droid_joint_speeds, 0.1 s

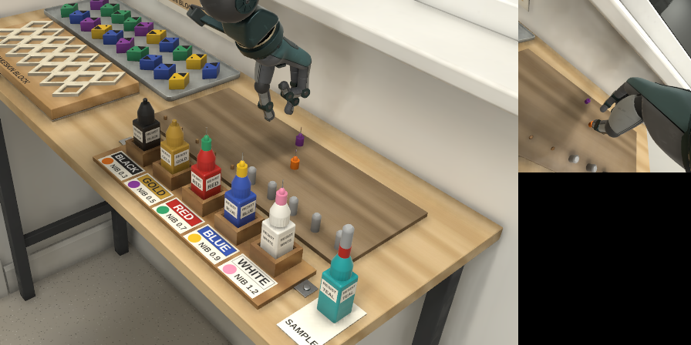R joints -4 60 84 0 0, 720 67 107, -1 0 -100, 100 8 -1, 11, tips 15 29 124, 15 65 126, 6 43 74. Torso joints 757. Camera 206 -633 606, 46 67 -58, 84 -53 6

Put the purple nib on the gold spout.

[-0.05, 0.74, -1.26, 0.52, 0.04, 0.90, 0.000, 0.000, 0.000, 0.000, 0.000, 0.000, 0.000, 0.000, 0.000, 0.000]
